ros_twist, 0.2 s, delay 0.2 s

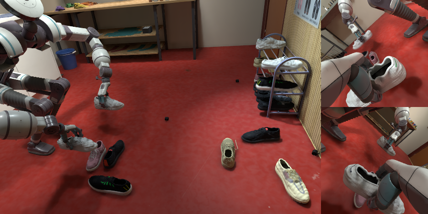R 474 -245 247, 11 0 -99, 0 100 0, 69, tips 21 15 153, 29 104 154, 6 106 155. L 474 244 247, 11 1 -99, 0 100 1, 66, tips 21 -14 153, 30 -99 155, 5 -101 155. Base. Camera 1351 -1178 1109, -25 82 -51, 97 22 -11

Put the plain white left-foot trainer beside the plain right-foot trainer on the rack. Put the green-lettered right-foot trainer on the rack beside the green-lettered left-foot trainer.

right_twist: {linear: {x: 0.000, y: 0.000, z: 0.000}, angular: {x: 0.00, y: 0.00, z: 0.00}}
right_gripper: {position: 0.055}
right_thumb: {thumb_x: 0.000, thumb_y: 0.000, thumb_z: 0.000}
right_index: {index_x: 0.000, index_y: 0.000, index_z: 0.000}
right_middle: {middle_x: 0.000, middle_y: 0.000, middle_z: 0.000}
left_twist: {linear: {x: 0.000, y: 0.000, z: 0.000}, angular: {x: 0.00, y: 0.00, z: 0.00}}
left_gripper: {position: 0.051}
left_thumb: {thumb_x: 0.000, thumb_y: 0.000, thumb_z: 0.000}
left_index: {index_x: 0.000, index_y: 0.000, index_z: 0.000}
left_middle: {middle_x: 0.000, middle_y: 0.000, middle_z: 0.000}
cmd_vel: {linear: {x: 0.052, y: 0.122}, angular: {z: 0.00}}
